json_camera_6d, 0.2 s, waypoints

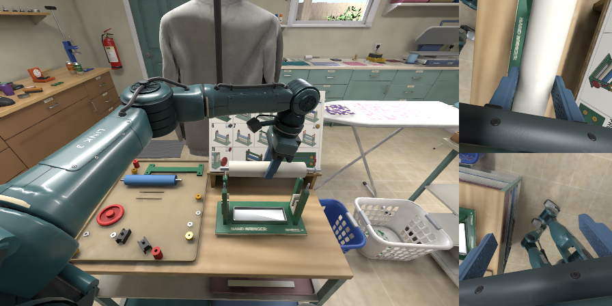R 391 125 204, 0 80 59, 42 54 -73, 110. L 107 43 512, -21 78 59, 2 -60 80, 44. Base. Head 21 36. Camera 577, 0 -80 -59
{"right": {"position": [0.391, 0.125, 0.204], "rotation": [0.908, -0.249, 0.337, 0.419, 0.539, -0.730], "gripper": 0.110}, "left": {"position": [0.107, 0.043, 0.512], "rotation": [-0.977, -0.183, -0.107, 0.024, -0.597, 0.802], "gripper": 0.044}, "base": [0.000, 0.000, 0.000], "head": [0.373, 0.637]}

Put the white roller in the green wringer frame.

{"right": {"position": [0.391, 0.125, 0.203], "rotation": [0.908, -0.249, 0.337, 0.419, 0.539, -0.730], "gripper": 0.110}, "left": {"position": [0.107, 0.054, 0.520], "rotation": [-0.977, -0.183, -0.108, 0.024, -0.597, 0.802], "gripper": 0.034}, "base": [0.000, 0.000, 0.000], "head": [0.373, 0.637]}
